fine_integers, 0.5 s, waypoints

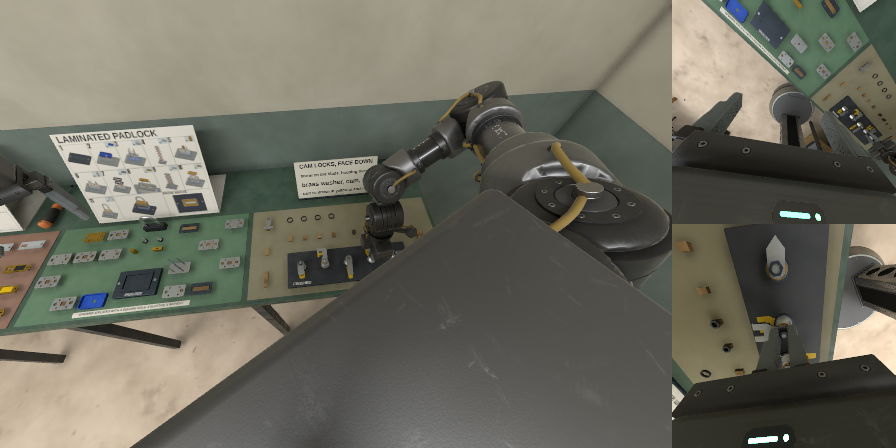R 305 -325 55, 0 0 -100, -93 38 0, 12. L 549 228 406, 0 0 -100, 0 -100 0, 110. Head -36 58. Camera 106 -40 745, 43 -31 -85, -58 -81 0
30515,-32468,5529,17556,-26043,-2,1232,54919,22836,40647,31415,-2,-11,11000,-6237,10070

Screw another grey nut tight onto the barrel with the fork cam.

30539,-32467,5403,2236,-31362,65,32,54934,22825,40637,31416,25,-16,11000,-6222,10068
